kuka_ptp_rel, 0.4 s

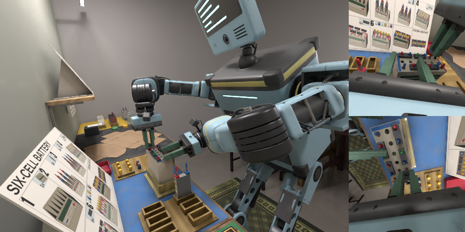R joints 129 33 -98 100 -80 87 -24, 505 -141 159, 0 0 -100, 100 -1 0, 13. L joints 113 7 -112 124 0 -100 111, 474 -53 144, 94 -25 -22, -25 -97 3, 49. Torso joints 407. Base. Camera 675 485 408, -41 -88 -22, -89 44 -10

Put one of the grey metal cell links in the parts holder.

R: PTP_REL {A1 0.53, A2 8.93, A3 -0.54, A4 -0.25, A5 -0.27, A6 1.61, A7 -9.05}
R: GRIP(0.4)
L: PTP_REL {A1 0.45, A2 -0.23, A3 -0.65, A4 -0.26, A5 0.35, A6 0.31, A7 0.83}
L: GRIP(49.6)
SET_torso({t1 1.0})
